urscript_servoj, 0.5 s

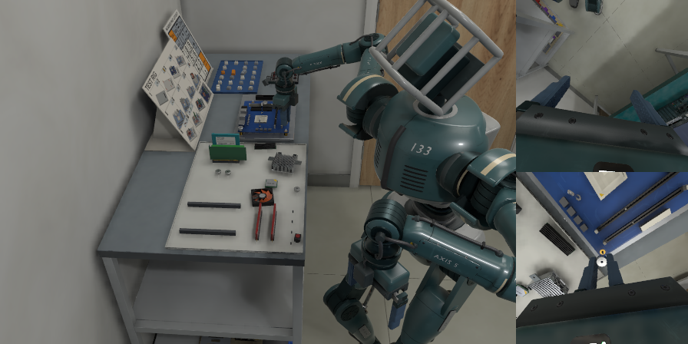R joints 82 139 -99 105 -88 75 23, 56 -629 931, 0 0 -100, -84 -54 0, 17. L joints 105 58 -84 109 104 -105 53, 413 262 1115, 0 0 -100, 0 100 0, 110. Torso joints 417. Base. Camera 880 701 1916, -37 -70 -62, -87 49 -4
servoj([1.4349, 2.4224, -1.7337, 1.8286, -1.5339, 1.3075, 0.3930]) # right
rq_move(214) # right
servoj([1.8313, 1.0135, -1.4649, 1.9005, 1.8141, -1.8319, 0.9267]) # left
rq_move(0) # left
set_torso([0.417])
set_base([0.000, 0.000, 0.0000])

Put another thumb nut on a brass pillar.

servoj([1.4443, 2.4202, -1.7714, 1.8204, -1.5450, 1.2748, 0.3747]) # right
rq_move(255) # right
set_base([0.000, 0.000, -0.0001])
